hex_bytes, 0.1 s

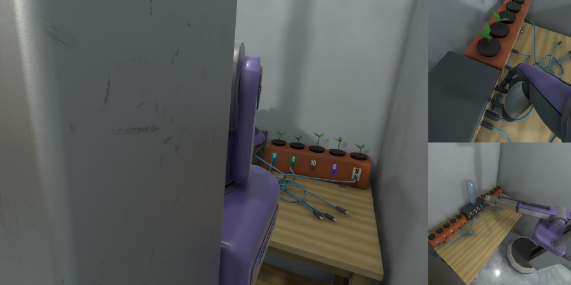R 170 365 1107, -13 85 51, 84 36 -39, 1, tips 17 34 103, 18 66 104, 6 34 81, -9 30 74, -18 31 65. Base. Camera 444, 1 30 96, 100 -5 0

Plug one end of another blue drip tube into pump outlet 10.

7D67F97B180F7D87BAE2C8008008007FB8158028008008007FD80B823800800800800800800
